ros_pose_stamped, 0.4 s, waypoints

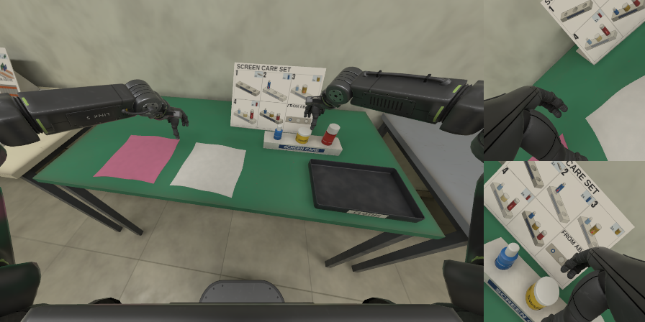R 656 -261 171, 1 0 -100, 100 -5 1, 64, tips 12 1 105, 20 78 105, 5 78 106, -8 33 54, -18 32 48. L 625 229 152, 1 0 -100, -99 14 -1, 63, tips 13 -2 105, 20 -77 105, 5 -77 105, -9 -34 56, -18 -33 50. Base. Head 0 49. Camera 133 0 535, 66 0 -75, 0 -100 0
right_pose: {position: {x: 0.6556, y: -0.2609, z: 0.1715}, orientation: {x: 0.723, y: 0.691, z: 0.003, w: 0.005}}
right_gripper: {position: 0.0639}
right_thumb: {thumb_x: 0.0123, thumb_y: 0.0011, thumb_z: 0.1046}
right_index: {index_x: 0.0203, index_y: 0.0777, index_z: 0.1055}
right_middle: {middle_x: 0.0050, middle_y: 0.0777, middle_z: 0.1057}
right_ring: {ring_x: -0.0082, ring_y: 0.0335, ring_z: 0.0537}
right_little: {little_x: -0.0178, little_y: 0.0322, little_z: 0.0483}
left_pose: {position: {x: 0.6249, y: 0.2291, z: 0.1520}, orientation: {x: -0.657, y: 0.754, z: -0.004, w: 0.002}}
left_gripper: {position: 0.0632}
left_thumb: {thumb_x: 0.0127, thumb_y: -0.0016, thumb_z: 0.1048}
left_index: {index_x: 0.0196, index_y: -0.0775, index_z: 0.1051}
left_middle: {middle_x: 0.0052, middle_y: -0.0773, middle_z: 0.1053}
left_ring: {ring_x: -0.0086, ring_y: -0.0337, ring_z: 0.0556}
left_little: {little_x: -0.0177, little_y: -0.0330, little_z: 0.0504}
base: {forward: 0.0000, left: 0.0000, turn_left: 0.000}
head: {pan: 0.000, tilt: 0.849}

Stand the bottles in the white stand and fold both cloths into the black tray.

right_pose: {position: {x: 0.6229, y: -0.0880, z: 0.1601}, orientation: {x: 0.742, y: 0.670, z: 0.004, w: 0.003}}
right_gripper: {position: 0.0647}
right_thumb: {thumb_x: 0.0124, thumb_y: 0.0012, thumb_z: 0.1046}
right_index: {index_x: 0.0203, index_y: 0.0779, index_z: 0.1054}
right_middle: {middle_x: 0.0050, middle_y: 0.0779, middle_z: 0.1057}
right_ring: {ring_x: -0.0081, ring_y: 0.0335, ring_z: 0.0556}
right_little: {little_x: -0.0180, little_y: 0.0332, little_z: 0.0502}
left_pose: {position: {x: 0.6249, y: 0.2295, z: 0.1519}, orientation: {x: -0.657, y: 0.754, z: -0.004, w: 0.002}}
left_thumb: {thumb_x: 0.0128, thumb_y: -0.0014, thumb_z: 0.1048}
left_index: {index_x: 0.0195, index_y: -0.0769, index_z: 0.1055}
left_middle: {middle_x: 0.0052, middle_y: -0.0775, middle_z: 0.1053}
left_ring: {ring_x: -0.0087, ring_y: -0.0337, ring_z: 0.0552}
left_little: {little_x: -0.0174, little_y: -0.0331, little_z: 0.0505}
base: {forward: 0.0000, left: -0.0001, turn_left: 0.000}
